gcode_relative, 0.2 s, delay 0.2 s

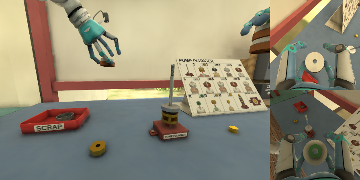R 434 -239 267, 27 72 -64, 52 -67 -53, 67, tips 0 -37 123, 37 0 123, 0 43 123, -43 0 123. L 543 164 247, 57 -42 -71, -3 -87 49, 66, tips 0 37 123, 36 0 123, 0 -43 124, -43 0 124. Base. Head 8 10. Camera 170 13 179, 98 14 -17, 14 -99 0

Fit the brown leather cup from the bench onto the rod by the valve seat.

T1 G91 G1 X0.0 Y0.0 Z0.0 A0.0 B0.0 C0.0 S52.0
T2 G91 G1 X-16.9 Y-43.9 Z2.5 A-0.5 B-0.4 C-5.5 S51.4
T2 M100 (middle) 0.0 2.0 -2.0
T2 M100 (ring) 2.1 0.0 -1.0
